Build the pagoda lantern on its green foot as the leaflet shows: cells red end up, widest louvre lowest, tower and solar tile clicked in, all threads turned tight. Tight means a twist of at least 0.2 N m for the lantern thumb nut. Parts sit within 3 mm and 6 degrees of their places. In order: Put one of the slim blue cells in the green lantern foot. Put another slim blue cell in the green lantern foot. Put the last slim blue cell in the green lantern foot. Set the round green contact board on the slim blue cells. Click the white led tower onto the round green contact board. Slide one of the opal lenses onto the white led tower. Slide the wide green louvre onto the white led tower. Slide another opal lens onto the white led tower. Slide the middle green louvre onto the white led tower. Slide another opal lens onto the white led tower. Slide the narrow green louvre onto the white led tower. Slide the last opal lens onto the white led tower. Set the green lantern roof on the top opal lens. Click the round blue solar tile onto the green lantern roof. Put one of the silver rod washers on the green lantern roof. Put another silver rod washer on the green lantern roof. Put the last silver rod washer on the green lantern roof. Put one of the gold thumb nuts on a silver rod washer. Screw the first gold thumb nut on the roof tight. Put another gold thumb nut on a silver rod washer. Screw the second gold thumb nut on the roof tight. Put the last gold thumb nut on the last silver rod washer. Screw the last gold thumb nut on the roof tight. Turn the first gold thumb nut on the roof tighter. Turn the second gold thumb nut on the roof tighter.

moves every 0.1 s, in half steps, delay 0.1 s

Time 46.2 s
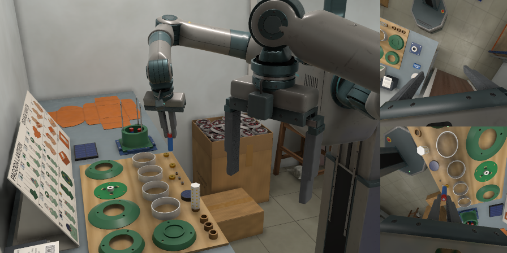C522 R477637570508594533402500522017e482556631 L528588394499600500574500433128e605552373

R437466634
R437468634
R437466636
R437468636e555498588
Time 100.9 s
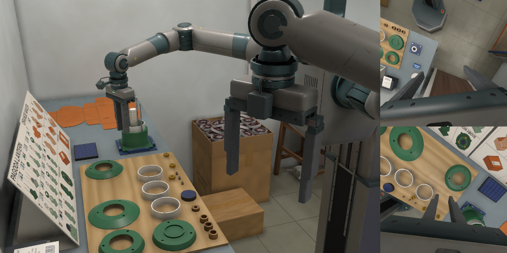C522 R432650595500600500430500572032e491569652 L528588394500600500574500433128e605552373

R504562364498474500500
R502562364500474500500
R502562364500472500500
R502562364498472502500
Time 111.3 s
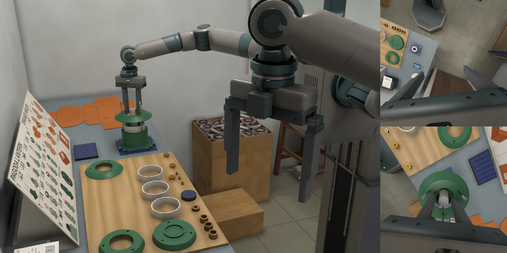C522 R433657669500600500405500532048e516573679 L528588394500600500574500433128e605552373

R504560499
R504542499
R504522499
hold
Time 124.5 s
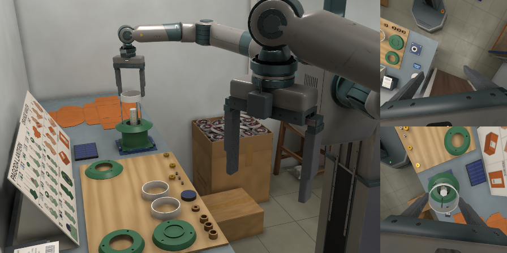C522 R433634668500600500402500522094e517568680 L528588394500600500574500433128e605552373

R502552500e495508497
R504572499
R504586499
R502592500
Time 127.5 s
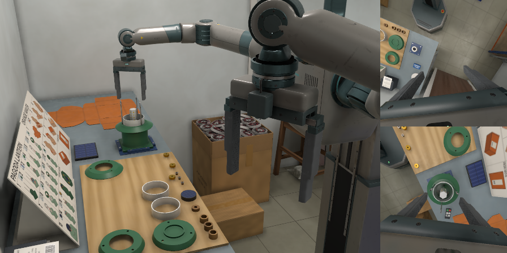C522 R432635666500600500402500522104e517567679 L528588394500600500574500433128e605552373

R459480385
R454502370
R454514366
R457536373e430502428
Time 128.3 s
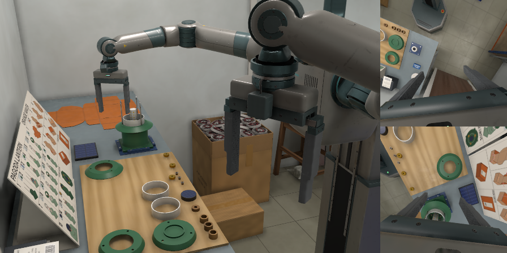C522 R418644629500600501402500522104e497567660 L528588394500600500574500433128e605552373

R473618423498500502460
R473618423500500500460
R473618423500500500468
R475618423
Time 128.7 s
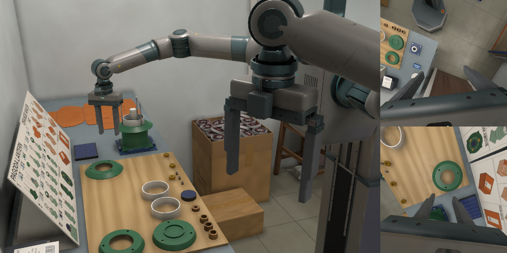C522 R413663616501600500402501522032e489576649 L528588394500600500574500433128e605552373

R476614429
R482594440
R487570456
R492540475
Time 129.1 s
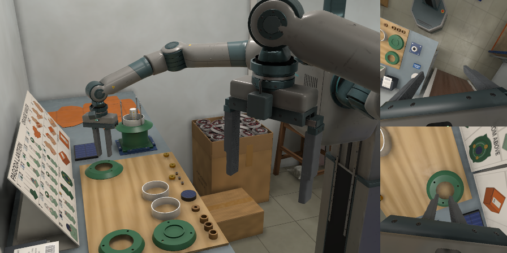C522 R410678607501600500402501522032e485584640 L528588394500600500574500433128e605552373

hold
hold
hold
hold
hold
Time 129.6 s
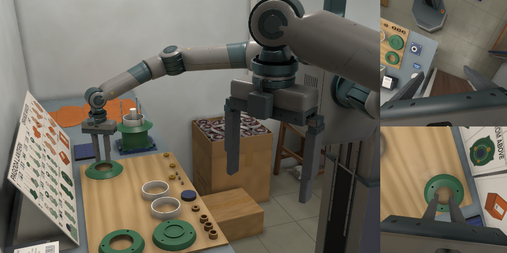C522 R409682604500600500402500522032e483587636 L528588394500600500574500433128e605552373

hold
hold
R503498504
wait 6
R502506500
R500516500
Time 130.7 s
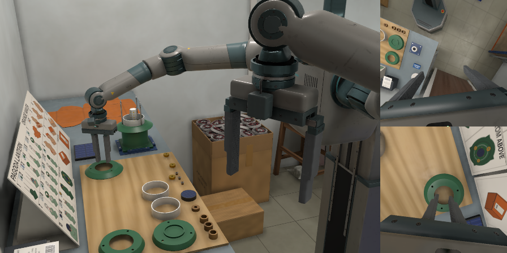C522 R409682605500600500402500522032e483587636 L528588394500600500574500433128e605552373

R500526498
R500532500
R502532500
R502528502
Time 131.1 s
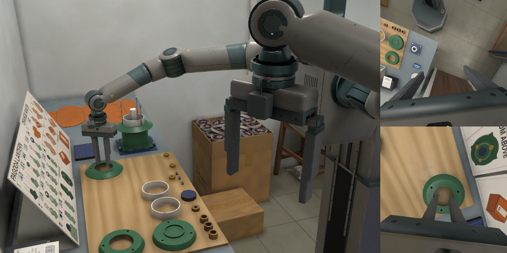C522 R408686604500600500402500522032e483590634 L528588394500600500574500433128e605552373

R502518500
R502508500498500502522
hold
R502500502
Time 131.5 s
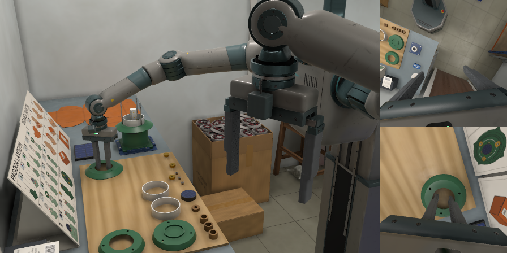C522 R408690604500600500402500522047e483592634 L528588394500600500574500433128e605552373

hold
hold
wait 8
R502498502
R502484502
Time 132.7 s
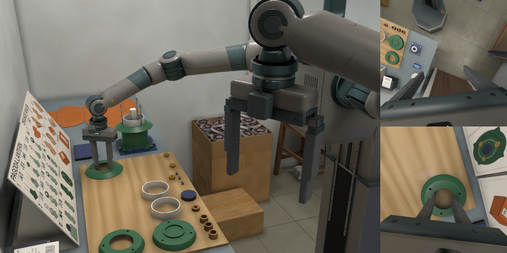C522 R408690604500600500402500522048e483592634 L528588394500600500574500433128e605552373

R502466502
R503442506
R506424511e504454522
R513406530
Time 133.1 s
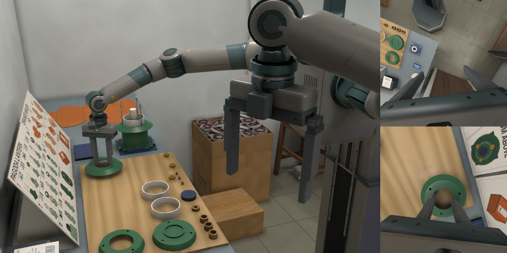C522 R408684605500600500402500522048e483589636 L528588394500600500574500433128e605552373

R520390545
R524378559
R527374565
R527372568500498498500
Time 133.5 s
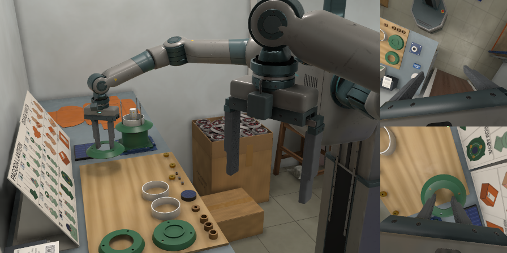C522 R412665613499600500402499522048e488577648 L528588394500600500574500433128e605552373

R527372568
R527372568
R528374570
R531382578
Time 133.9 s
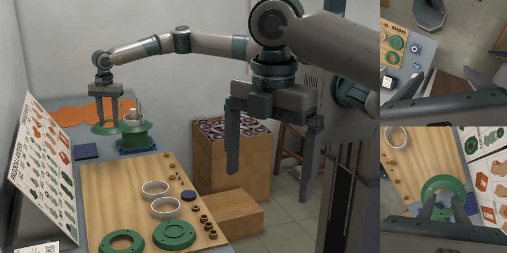C522 R416645624500600500402500521048e495568657 L528588394500600500574500433128e605552373

R535394588e540458546
R541420605e547470553
R546448618
R552474629
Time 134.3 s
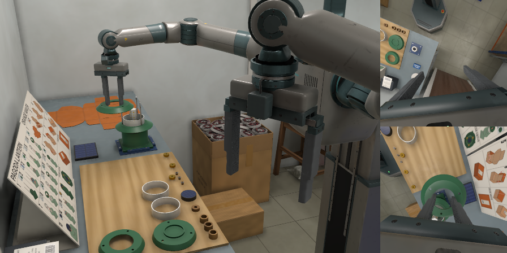C522 R421632637500600500402500521048e501564664 L528588394500600500574500433128e605552373

R552488633
R552496631
R548500622
R538508595
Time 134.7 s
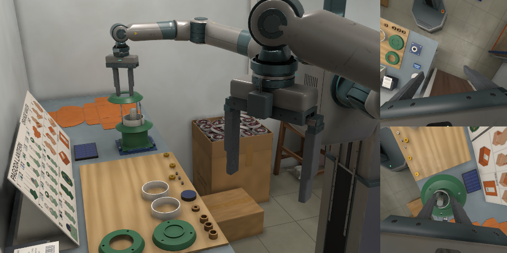C522 R429630660500600499402500521048e514565676 L528588394500600500574500433128e605552373

R527516565
R516528534
R509536515
R503528506
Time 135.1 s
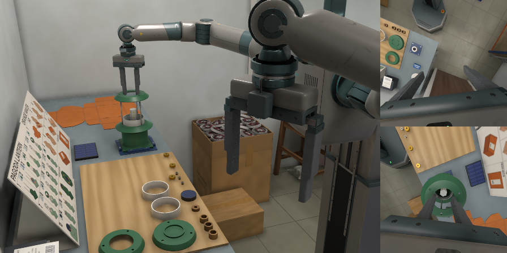C522 R433634668500600499402500521048e517567680 L528588394500600500574500433128e605552373

R502516502
hold
hold
hold
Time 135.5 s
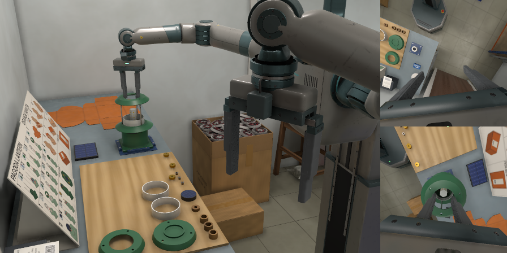C522 R433636669500600500402500521048e517568680 L528588394500600500574500433128e605552373

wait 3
R502494498
hold
hold
R504496497
hold
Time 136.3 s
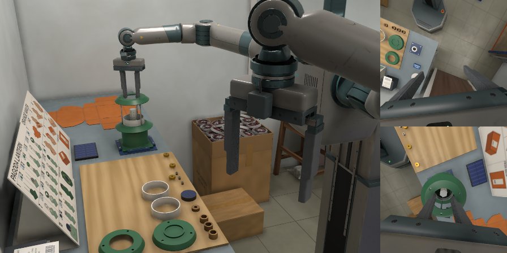C522 R432636669500600500402500521048e517568680 L528588394500600500574500433128e605552373

hold
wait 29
R502498500
R502504500500498502500
R502512500
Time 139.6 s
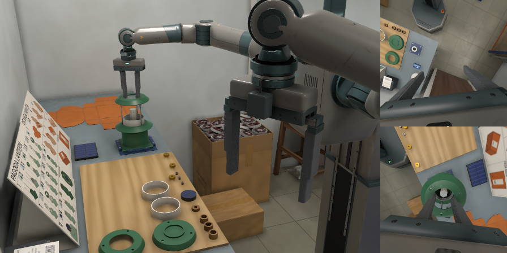C522 R433636668500600500402500521048e517568680 L528588394500600500574500433128e605552373

R502514500
R502514500
R502512500
R504510499
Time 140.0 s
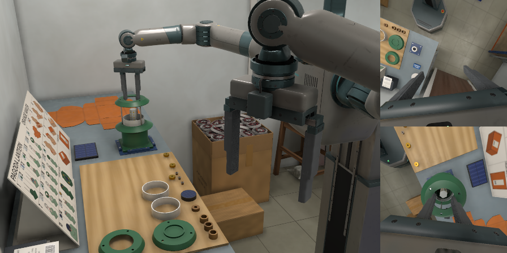C522 R433639668499600500402500520048e518569680 L528588394500600500574500433128e605552373

R502508500500500500500
hold
hold
hold
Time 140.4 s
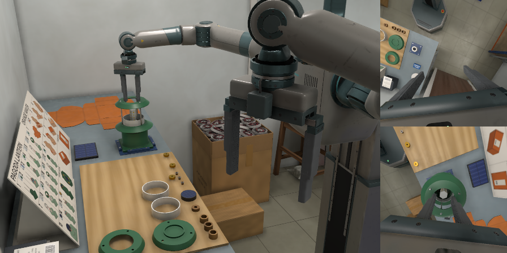C522 R433640668500600500402500520048e518569680 L528588394500600500574500433128e605552373

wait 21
R502514500
R502532500
R502558500e491510493
R502574500
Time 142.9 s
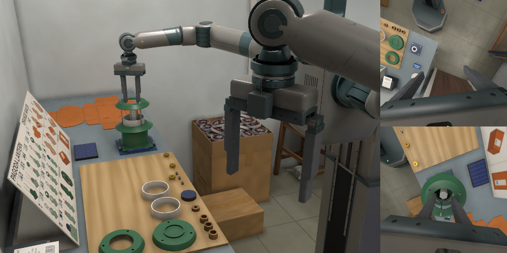C522 R433643668500600500402500520048e517570680 L528588394500600500574500433128e605552373

R502580500
R504574499
R504556499
R504540499
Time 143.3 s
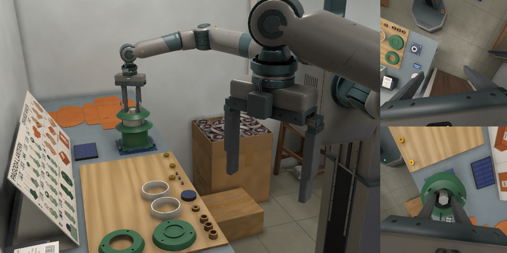C522 R432656668500600500402500520048e516573679 L528588394500600500574500433128e605552373

R502520500
R502508500
hold
hold
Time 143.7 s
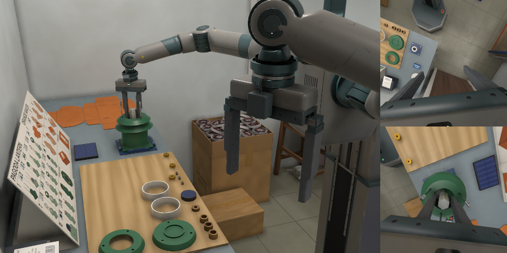C522 R433660668500600500402500520048e516574679 L528588394500600500574500433128e605552373

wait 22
R502498500
hold
hold
hold
R502498500500500500492
hold
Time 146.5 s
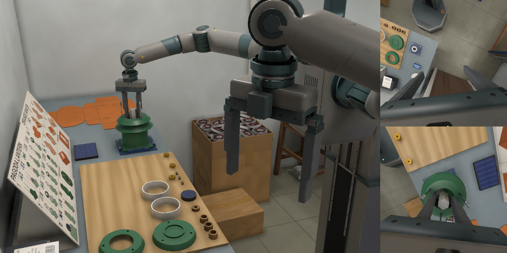C522 R433660668500600500402500520048e516574679 L528588394500600500574500433128e605552373

hold
hold
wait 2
R502478502
R502454500
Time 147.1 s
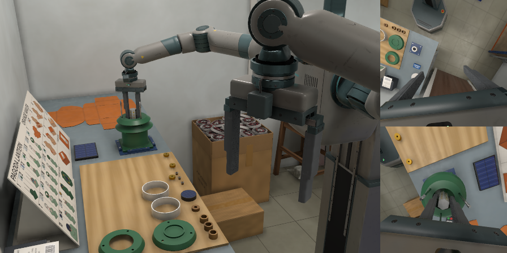C522 R433660668500600500402500520040e516574679 L528588394500600500574500433128e605552373

R502414500
R504384497
R505366491
R509370480
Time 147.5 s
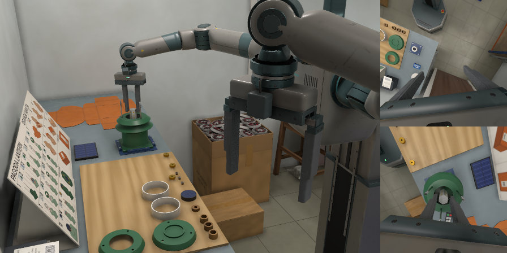C522 R432649668500600500402500520040e517571679 L528588394500600500574500433128e605552373

R518402450e500468498
R529440416502500500500e500474498
R538472384
R543494365
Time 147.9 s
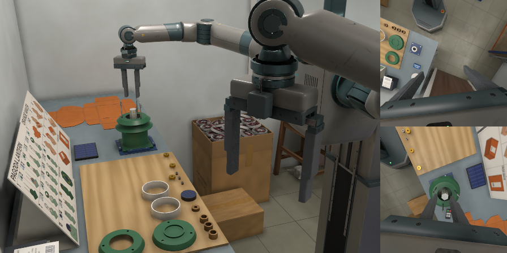C522 R435632660499600500402499520040e518566680 L528588394500600500574500433128e605552373

R545508357
R545522355
R545538357
R544554361498500498540e463506472
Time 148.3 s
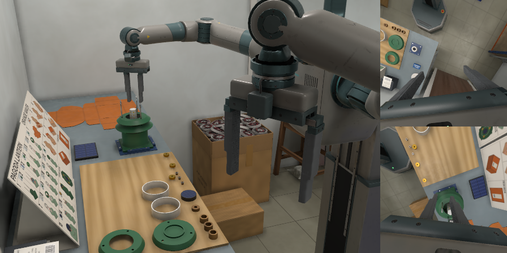C522 R441632640499600501402499520040e517566679 L528588394500600500574500433128e605552373

R543566365498500498540e458508466
R541572370498500498540e450508457
R541576370498500500530e448512454
R540576372e443518447
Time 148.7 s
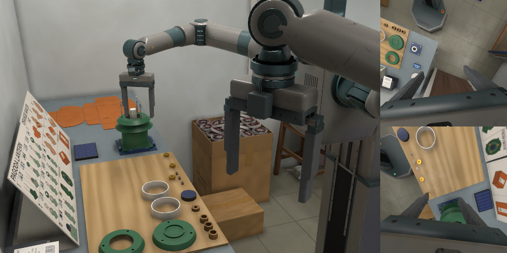C522 R448643616500600501402499520110e509567672 L528588394500600500574500433128e605552373

R542576372e440520441
R542576372e436520431
R542576372
R540576374
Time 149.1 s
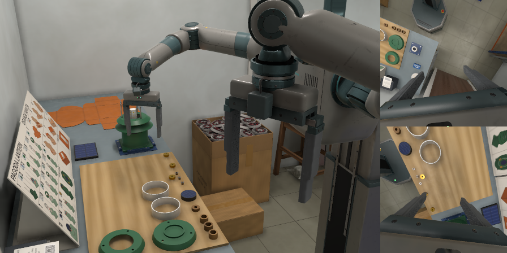C522 R454656595499600501402499520110e499570662 L528588394500600500574500433128e605552373

R540576374
R540576374
R540576374
R539572380e445542398
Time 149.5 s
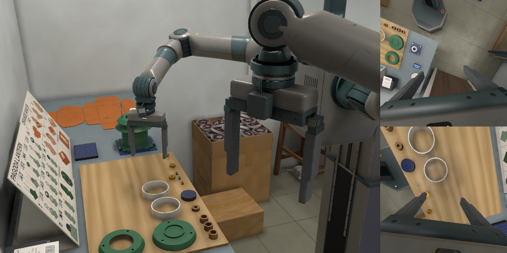C522 R459668575499600501402499520110e488576648 L528588394500600500574500433128e605552373

R534560399
R526544423
R515526455
hold
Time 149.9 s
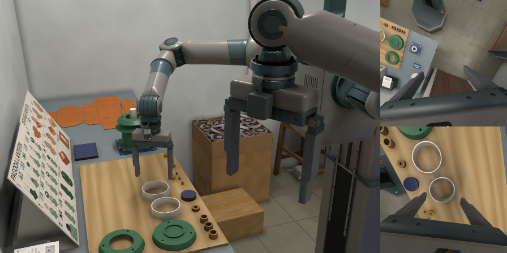C522 R464678559500600501402499520110e482581636 L528588393500600500574500433128e605552373

hold
R502500502
hold
hold
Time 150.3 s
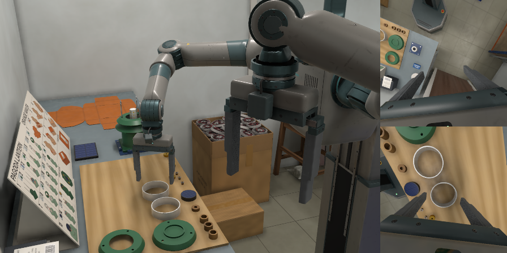C522 R465679557499600500402499520110e482582635 L528588394499600500574500433128e605552373

hold
hold
R501500504
hold
hold
R501500504
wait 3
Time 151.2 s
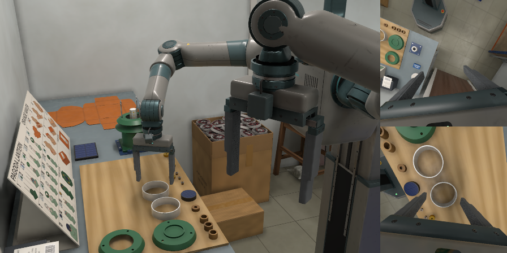C522 R465679558499600500402499520110e482582635 L528588394500600500574500433128e605552373

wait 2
R502508500
R502518498
R502530498
R502536500
R502536500
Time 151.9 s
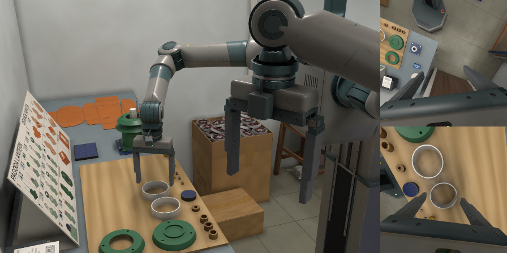C522 R465683557499600500402499520110e482584634 L528588394499600500574500433128e605552373

R500530502
R500520502
hold
hold
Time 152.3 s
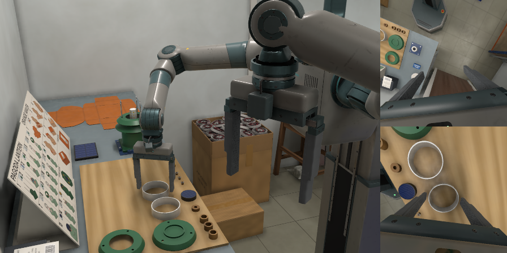C522 R464687557499600500402499520110e482587634 L528588394500600500574500433128e605552373

R502500502
R502498502500500498460
R502498502500500498460
R502498502500500500460
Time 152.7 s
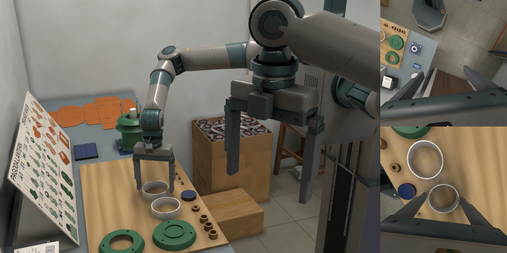C522 R464688557500600500402500520095e482587633 L528588394499600500574500433128e605552373

R502498502498500500490
R502498502498500500490
R500498502500500500490
R500500502500500500500
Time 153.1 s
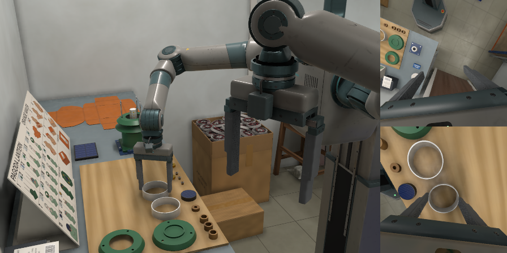C522 R465687557500600500402500520094e482587634 L528588394500600500574500433128e605552373

hold
hold
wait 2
R502482502
R501466504
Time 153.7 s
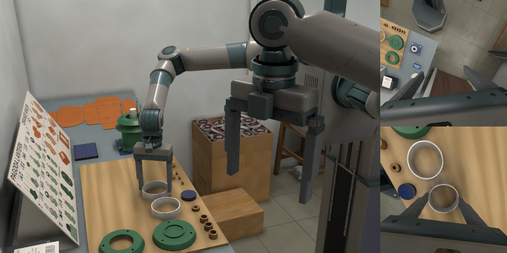C522 R464688557500600500402500520094e482587634 L528588394499600500574500433128e605552373

R499444508e502466512
R497434517e505458519 Le492500501
R489426546
R480424578
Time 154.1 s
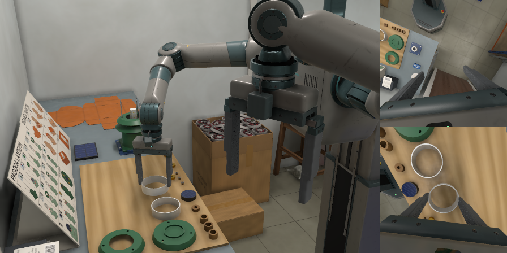C522 R464679558500600500402500520094e483581637 L528588394500600500574500433128e605552373

R472422604
R468424617
R467424621
R465424623e556460582
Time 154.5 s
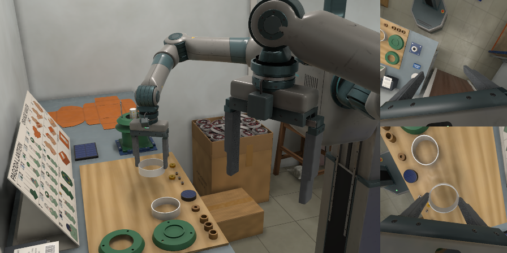C522 R460667574500600500402500520094e491574652 L528588394499600500574500433128e605552373

R467424623
R467424623
R467424623
R465424623
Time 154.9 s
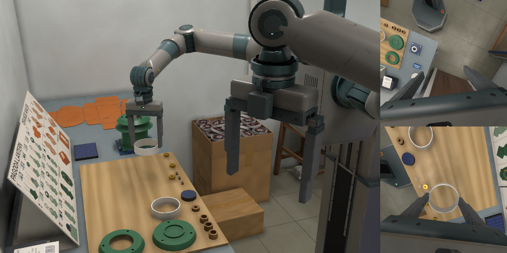C522 R454655593500600499402500520094e501569665 L528588394499600500574500433128e605552373

R467424623
R465422623
R467424623502502500500e545480539
R467424623
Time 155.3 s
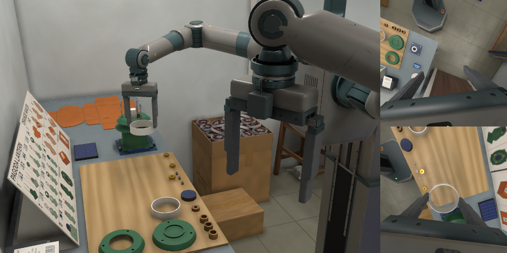C522 R449645611500600499402500520094e508567672 L528588394499600500574500433128e605552373

R467426623
R466430625
R464442629
R463454634
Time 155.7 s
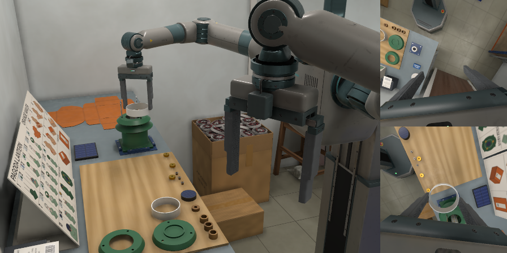C522 R443632633500600499402500521094e516565678 L528588394500600500574500433128e605552373

R462472638
R462486638e505498503
R464496629e502496500
R470502616
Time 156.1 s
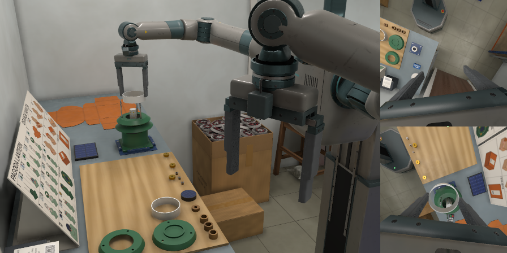C522 R437627652500600499402501521094e518565680 L528588394499600500574500433128e605552373

R477510585
R487516555
R494516527
hold
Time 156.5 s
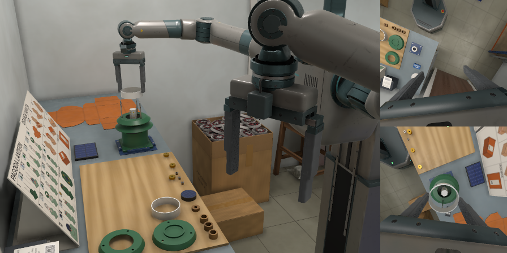C522 R433629668500600500402500521094e517565679 L528588394500600500574500433128e605552373

hold
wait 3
R502498498
R501498496
R503496495
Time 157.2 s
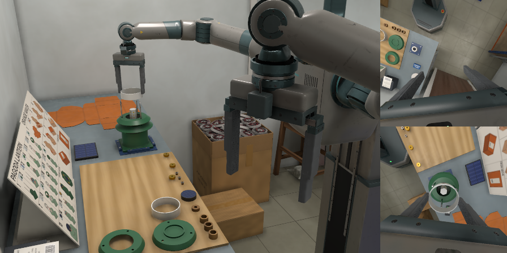C522 R433630669500600500402500521094e518566679 L528588394500600500574500433128e605552373

hold
hold
hold
R502498500
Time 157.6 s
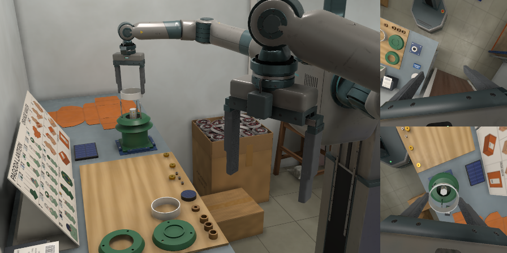C522 R433630668500600500402500521094e518565679 L528588394500600500574500433128e605552373

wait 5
R502506500
R502514502
R502520502
R502520502498502500500
